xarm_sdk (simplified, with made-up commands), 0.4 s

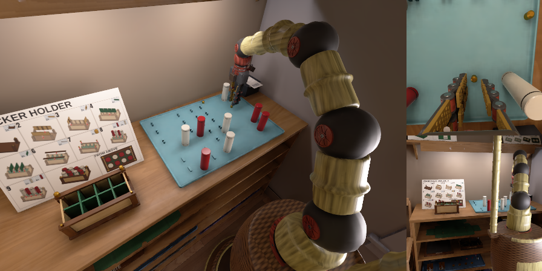R 710 -220 858, 0 0 -100, 100 6 0, 26. Base. Camera 58 383 1458, 58 -38 -72, -49 -87 7
arm.set_servo_cartesian([709.9, -219.6, 857.5, 179.9, 0.1, 93.7])
arm.set_gripper_position(168)
base.move(0.0, 0.0, 0.0)

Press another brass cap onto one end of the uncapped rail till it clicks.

arm.set_servo_cartesian([710.2, -217.8, 857.7, 179.9, 0.2, 93.7])
